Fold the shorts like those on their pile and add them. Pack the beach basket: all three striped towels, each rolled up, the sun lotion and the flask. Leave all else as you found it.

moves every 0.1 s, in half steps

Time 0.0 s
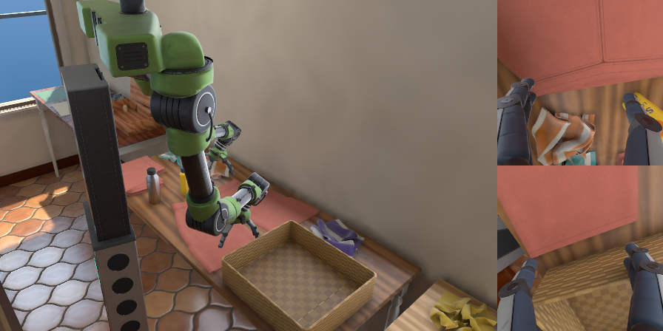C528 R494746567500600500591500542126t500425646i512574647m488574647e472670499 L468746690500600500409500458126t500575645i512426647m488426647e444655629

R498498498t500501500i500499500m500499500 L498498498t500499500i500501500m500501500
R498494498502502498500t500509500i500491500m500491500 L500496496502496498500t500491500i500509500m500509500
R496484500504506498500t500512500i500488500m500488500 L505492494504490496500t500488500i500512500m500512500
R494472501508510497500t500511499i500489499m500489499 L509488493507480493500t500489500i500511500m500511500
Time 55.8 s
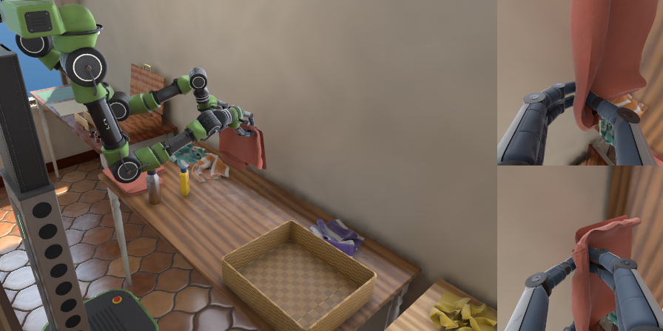C528 R504666649561561550460578452003t500493644i512513647m488514645e394668570 L475666684560562550452579461005t500511643i512489646m488489646e371644653

B472534500
B478527500
B484519500
B491511500
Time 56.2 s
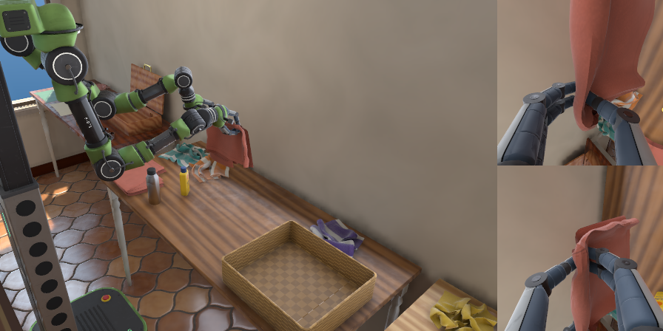C528 R491666651561561550460578452003t500493644i512513647m488514645e379668573 L462666686560562550452579461005t500511643i512489646m488489646e356644656

B497505500
B499507500
B499514500
B497524500
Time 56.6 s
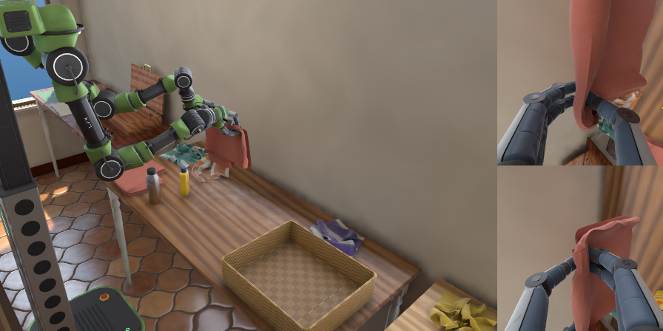C528 R490667653560562550459578453003t500493644i512513647m488514645e376668575 L461667688560562550452578461005t500511643i512489646m488489646e353644658

B496533500
B494541500
B494549500
B493555500
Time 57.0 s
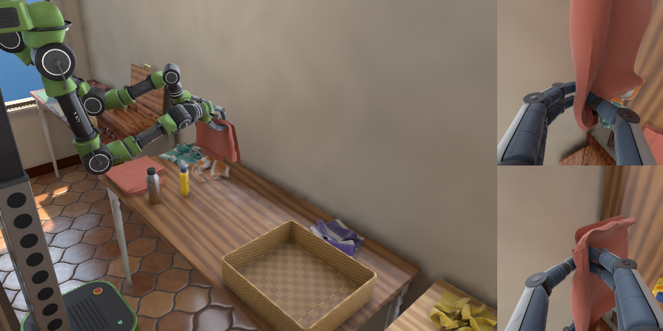C528 R475666666561561550460578452003t500493644i512513647m488514645e363668586 L445666701560562550452579461005t500511643i512489646m488489646e340645669

B493560500
L500500500 B492564500
B492569500
B491572500
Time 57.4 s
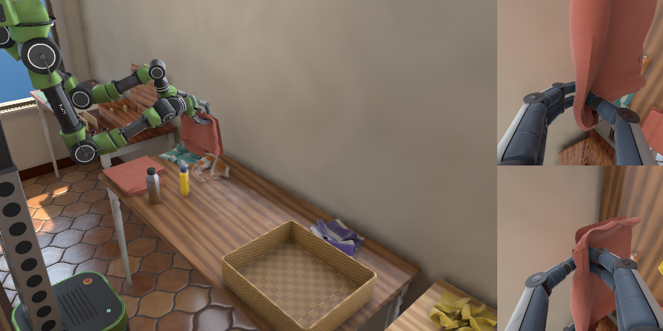C528 R456666684560562550460578453003t500493644i512513647m488514645e344668604 L427666719560562550452578461005t500511643i512489646m488489646e321645687

B491574501
B491574501
B491573501
B491572500
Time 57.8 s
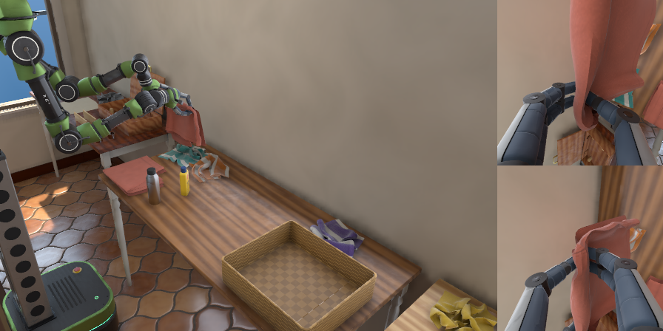C528 R433666707560562550460578452003t500493644i512513647m488514645e322668625 L404666742560562550452578460005t500511643i512489646m488489646e299645708

B489569500
B488565500
B487559501
B488553502
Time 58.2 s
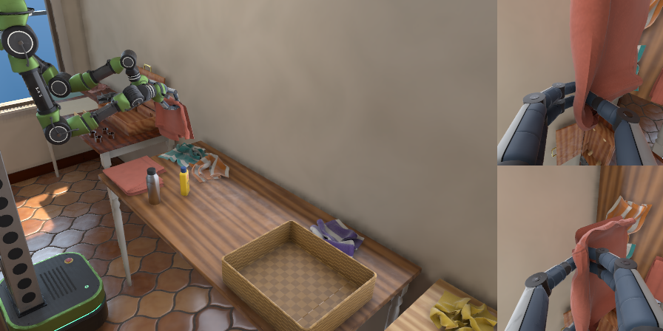C528 R416667726560562550459578452003t500493644i512513647m488514645e300668643 L386667761560563550452578460005t500511643i512489646m488489646e278646726

L483494486502500498500 B491546502
L486492484 B494539501
B497531500
L493494487 B499523499
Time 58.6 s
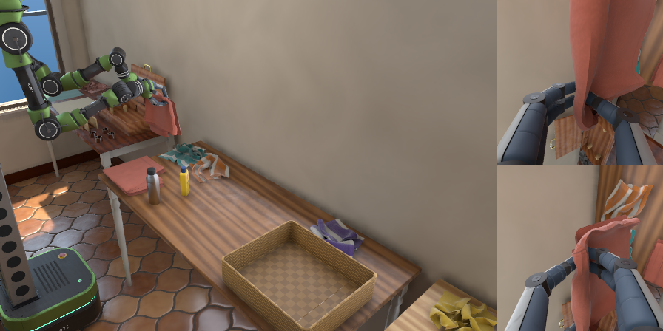C528 R401665735560562550460578452003t500493644i512513647m488514645e284669652 L372667770560562550452578460005t500511643i512489646m488489646e261649735

B501515499
hold
hold
hold
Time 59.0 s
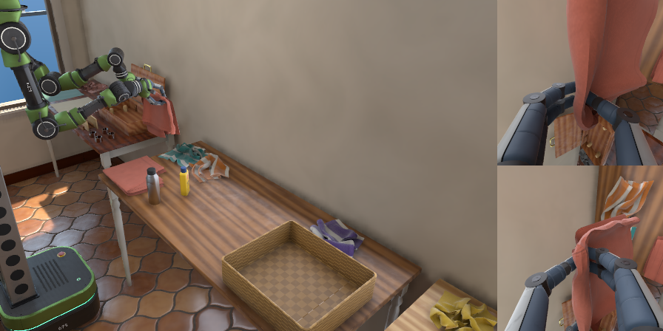C528 R400666737560562550460578452003t500493644i512512647m488514645e281669654 L370667771560563550452578460005t500511643i512489646m488489646e258649738

L502490496
L498486498
L496482502
L498480504501500494500
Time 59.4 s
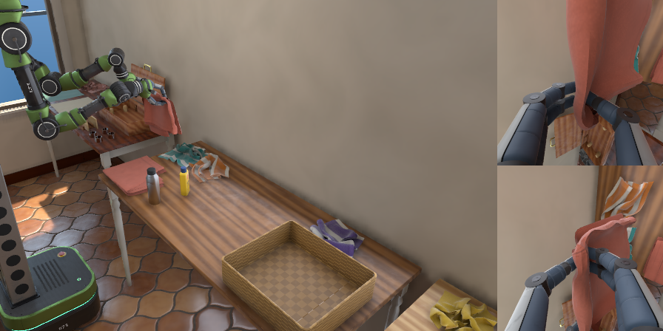C528 R400666736560562551460578452003t500493644i512512647m488514645e281669654 L370667770559563550451578460005t500511643i512489646m488489646e259649738

hold
L502482500
L502486500
hold
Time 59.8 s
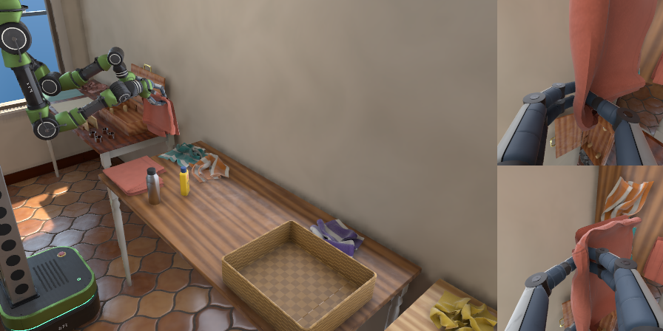C528 R400666736560562550460578452003t500493644i512512647m488514645e281669654 L371666771560562550452578460005t500511643i512489646m488489646e259649738

hold
hold
R492496499 L496490498
L496490498
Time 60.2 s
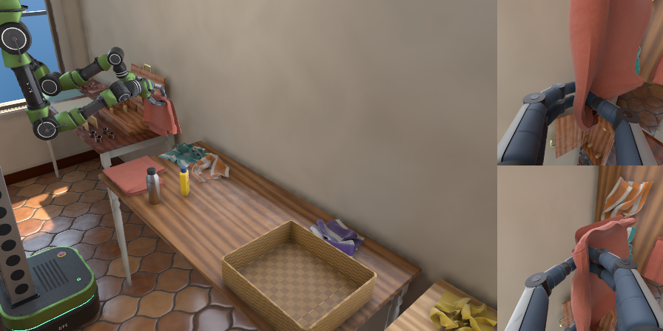C528 R400665736560562550460578452003t500493644i512512647m488514645e281669654 L370666771560562550452578460005t500511643i512489646m488489646e259649738

hold
hold
hold
hold
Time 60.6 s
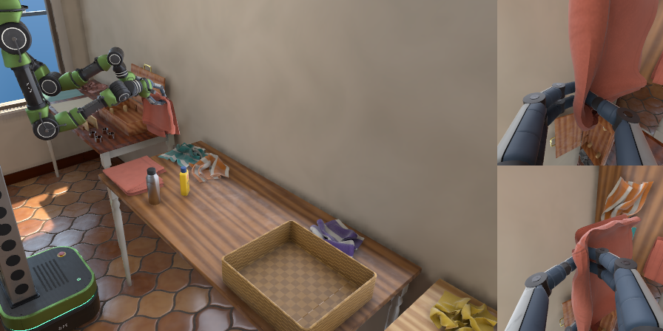C528 R400665736560562550460578452003t500493644i512512647m488514645e281669654 L370666770560562550453578460005t500511643i512489646m488489646e259649738

hold
hold
hold
hold
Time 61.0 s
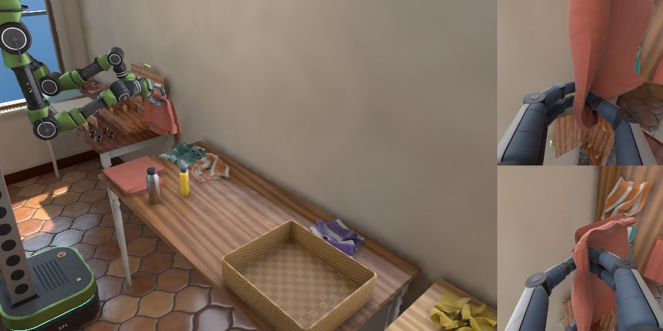C528 R400665736560562550460578452003t500493644i512512647m488514645e281669654 L370666771560562550452578460005t500511643i512489646m488489646e259649738

hold
hold
hold
hold
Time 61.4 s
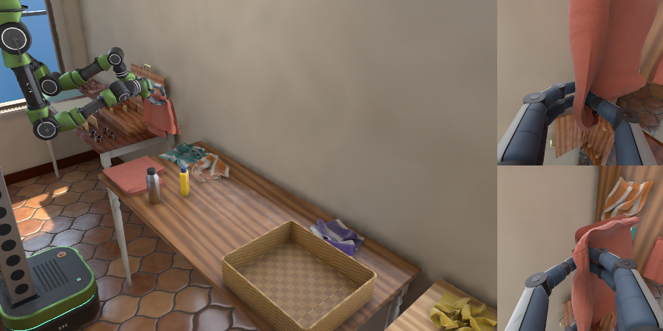C528 R400665736560562550460578452003t500493644i512512647m488514645e281669654 L370666771560562550453578460005t500511643i512489646m488489646e259649738

hold
hold
hold
hold
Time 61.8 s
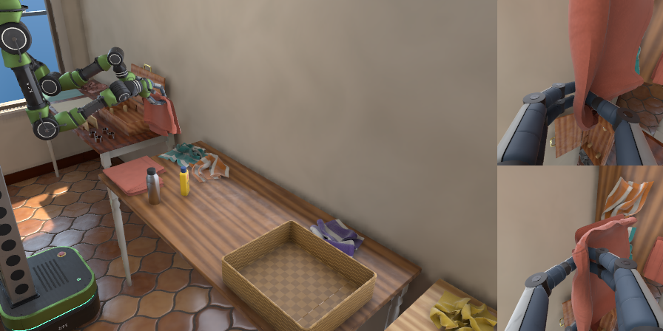C528 R400665736560562550460578452003t500493644i512512647m488514645e281669654 L370666771560562550453578460005t500511643i512489646m488489646e259649738

hold
hold
hold
hold
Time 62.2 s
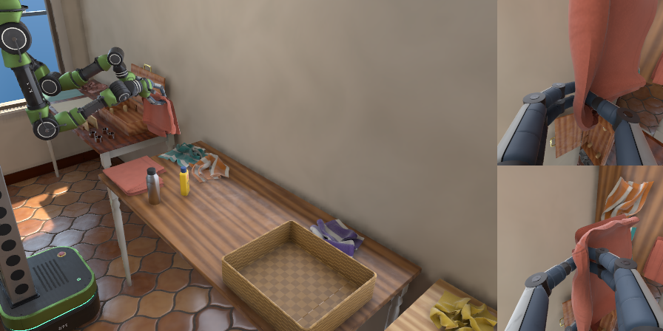C528 R400665736560562550460578452003t500493644i512512647m488514645e281669654 L370666771560562550453578460005t500511643i512489646m488489646e259649738

hold
hold
hold
hold
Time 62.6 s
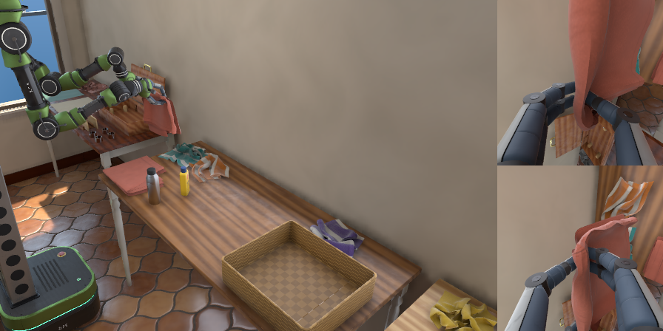C528 R400665736560562550460578452003t500493644i512512647m488514645e281669654 L370666771560562550453578460005t500511643i512489646m488489646e259649738

hold
hold
hold
hold
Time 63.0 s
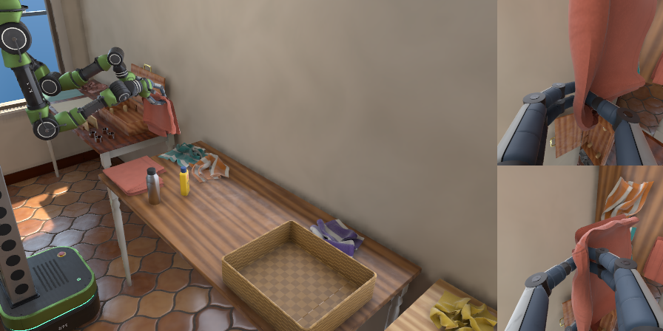C528 R400665736560562550460578452003t500493644i512512647m488514645e281669654 L370666771560562550453578460005t500511643i512489646m488489646e259649738

hold
hold
hold
R498512496 L498500496
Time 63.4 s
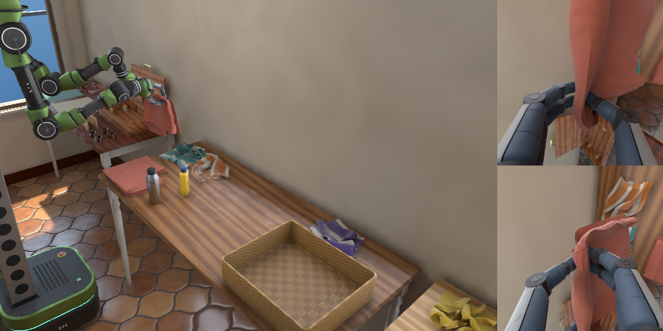C528 R400665736560562550460578452003t500493644i512512647m488514645e281669654 L370666771560562550453578460005t500511643i512489646m488489646e259649738

R499524494 L501510494
R501542490 L501528490
R501556486 L503540488
R500564484 L501550486
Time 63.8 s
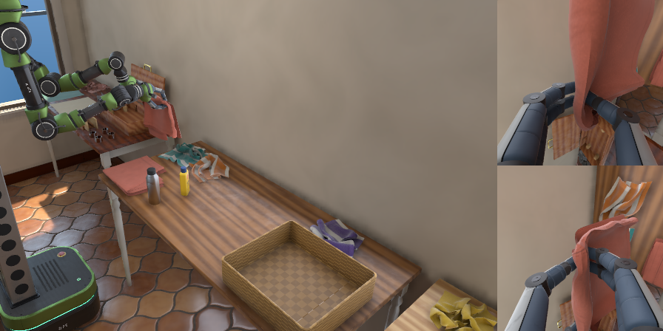C528 R401671735560562551460578452003t500493644i512512647m488514645e280669654 L371672769560562550452578460005t500511643i512489646m488489646e258650737

R498568482 L501552486
R496566481 L499550486
R496566481 L499550486501500494500
R494564481 L497548486
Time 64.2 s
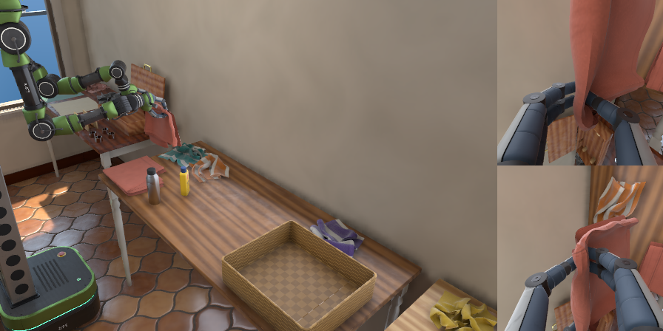C528 R401682733560562551460578452003t500493644i512512647m488514645e277669652 L371683767560562551453579460005t500511643i512489646m488489646e256651736

R492564481 L496548485
R488564483 L494546485
R488564483 L494546485
R486562482 L491546487
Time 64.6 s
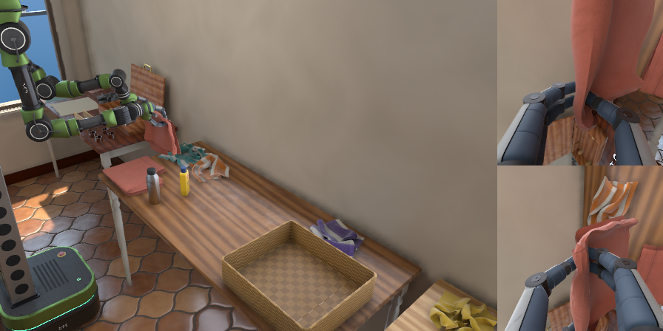C528 R400691731560562551460578452003t500493644i512512647m488514645e275670651 L371691765560562551453579460005t500511643i512489646m488489646e253653735

R484562484502500498500 L489546487503502494500
R482562484 L487546487
R478562482 L483548486
R476562479502500498500 L480550482503500494500
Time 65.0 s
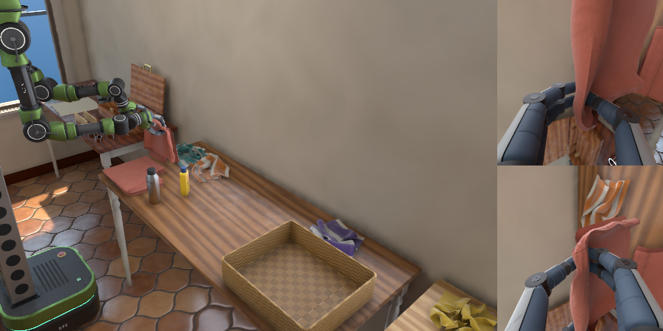C528 R398703728561561551460579453003t500493644i512512647m488514645e273670650 L368703763561561551454579461005t500511643i512489646m488489646e250655734

R472560477502500496500 L476550479
R472558475 L474550477
R469556475 L470550475502500496500
R469554473 L469548475
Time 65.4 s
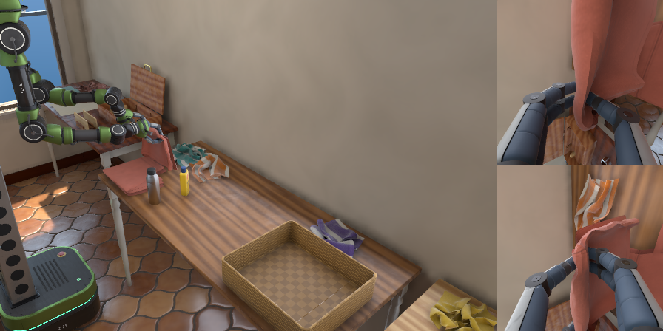C528 R394711725562560552461580454003t500493644i512512647m488514645e271670649 L365711760562560551454580461005t500511643i512489646m488489646e246658733

R467550472502500498500 L467548472502500496500
R465546470502500496500 L463546472504500496500
R461542468505500494500 L459546470504500496500
R457538465505500494500 L455542467505500494500
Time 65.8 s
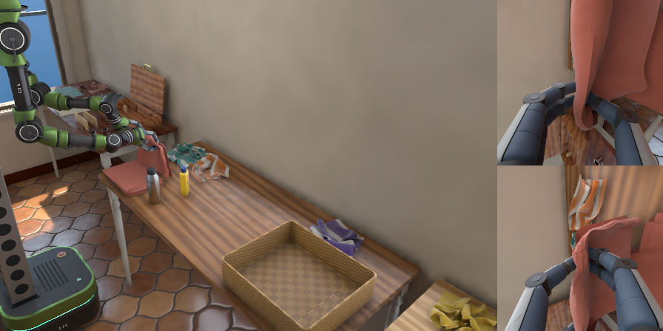C528 R388720720563558552463581455003t500493644i512512647m488514645e267670647 L359720755563558553456582463005t500511643i512489646m488489646e241660732

R456536463505500492500 L453538465505500494500
R452534461505500494500 L450536462505500494500
R452530459505500494500 L450532460505500494500
R456524463505500494500 L454526463504500496500
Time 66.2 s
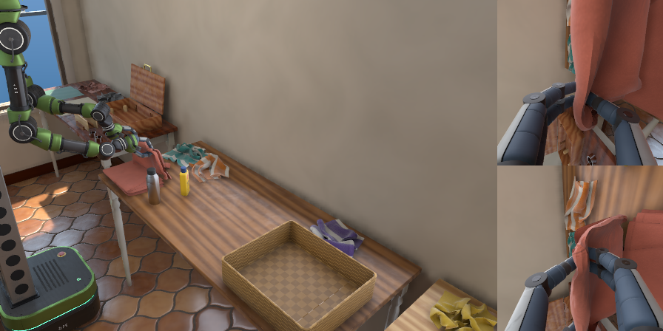C528 R381725714564555553465583457003t500493644i512512647m488514645e262669645 L352726749564554554459584465005t500511643i512489646m488489646e234663730

R463518470 L461518470504500496500
R476510479 L474512481
R487504489502498498500
L492502497
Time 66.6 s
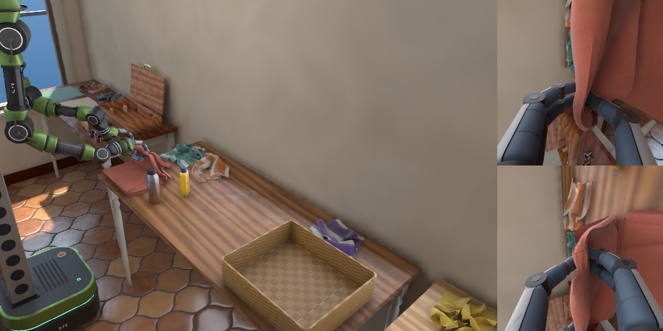C528 R377727711565553554466584458003t500493644i512512647m488514645e259669645 L349727747565553555460585466005t500510643i512489646m488489646e230665729

hold
hold
hold
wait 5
R491504493 L489506493
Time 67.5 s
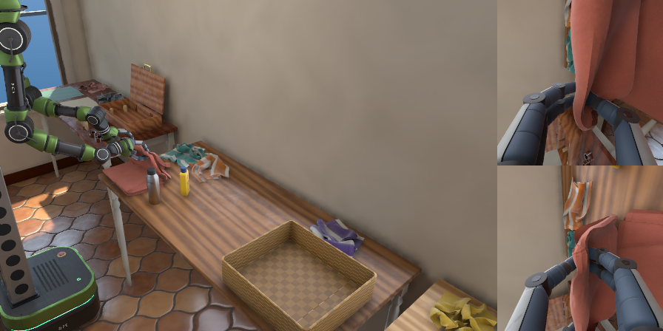C528 R378727711565553554466584458003t500493644i512512647m488514645e259669645 L348727747565553555460585466005t500511643i512489646m488489646e229665729

R483510486502500498500 L481512488502500498500
R474520477502500496500 L470522479
R467526470505500494500 L463528472504500496500
R461532468 L459534468504500496500
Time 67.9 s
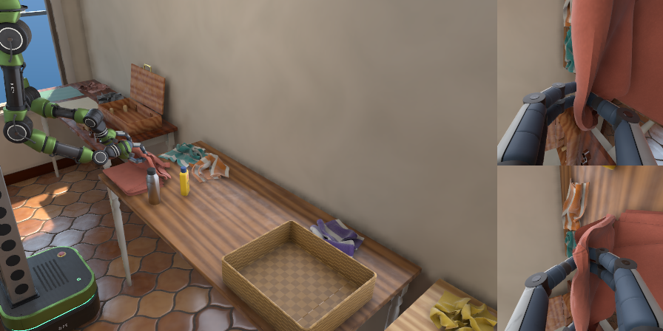C528 R375730709566552555467585459003t500493644i512512647m488514645e257669644 L346730744566552555461586466005t500510643i512489646m488489646e227666729

R459536466505498494500 L455538467505500494500
R459538466505498494500 L457540467505500494500
R461538466505498494500 L457540467504500496500
R461538466505500494500 L459542468504500496500
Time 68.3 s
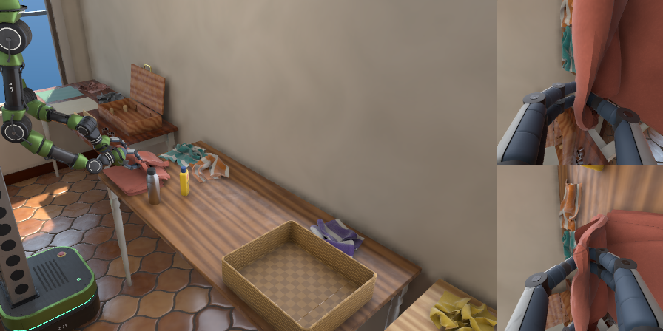C528 R368736704567549556469587461003t500493644i512512647m488514645e256668645 L339736739567549556463587468005t500510643i512489646m488489646e223667728

R463540466505500494500 L459542468504502496500
R463540466505500494500 L459544470505500494500
R465542468505500494500 L459544470505500494500
R465542468505498494500 L461546470504500496500
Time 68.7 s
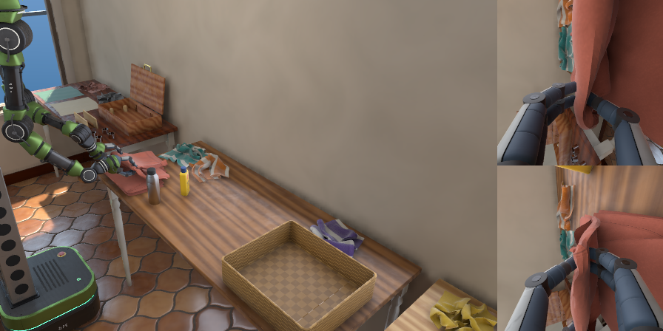C528 R363743699569546557472588463003t500493644i512512647m488514645e257669646 L334743734569545557466589470005t500510643i512489646m488489646e220667727

R465544468505498494500 L461546470504500496500
R467544466505498494500 L463548472504500496500
R469542467505500494500 L463546472504500496500
R473536471 L466542476504500496500
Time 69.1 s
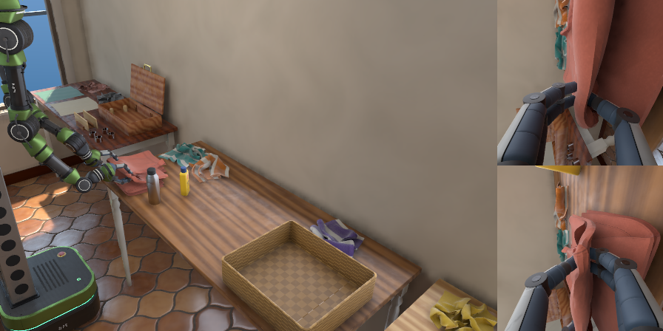C528 R358749695570543558474590465003t500493644i512512647m488514645e263669648 L329749730569543558468590472005t500510643i512489646m488489646e220667725

R478526476502500496500 L472532481
R486514484502498496500 L481520488
R491506489502498498500
L492504497
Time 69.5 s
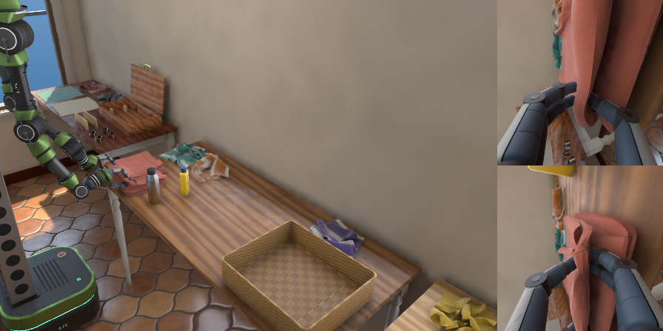C528 R355754692571540558476591466003t500493644i512512647m488513645e269670649 L326754727570541558469591474005t500510643i512489646m488489646e221667724

hold
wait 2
Rt500518490i500482492m500488495 Lt500484492i500515493m500515493
Rt500505496i500493496m500496498 Lt500496497i500504497m500505497
Rt500490501i500505499m500505501 Lt500509502i500493500m500493500
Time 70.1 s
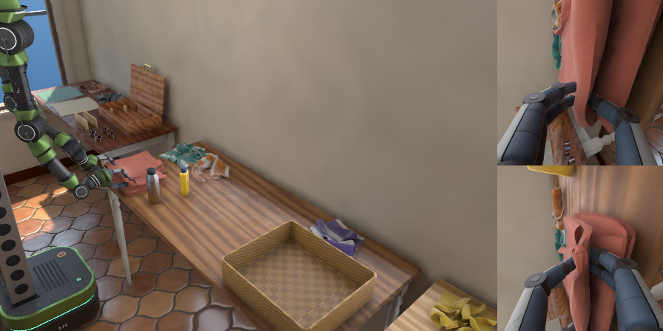C528 R355754692571541558476591466005t500491644i512513646m488514645e269670649 L326754727570541558469591474006t500512643i512488646m488488646e221667724

Rt500485501i500510500m500508501 Lt500513503i500488501m500489501
Rt500484501i500510500m500509501 Lt500513503i500488501m500488501
Rt500490501m500505501 L496500498i500493501m500493501
Rt500497500i500502500 Lt500503500m500497500
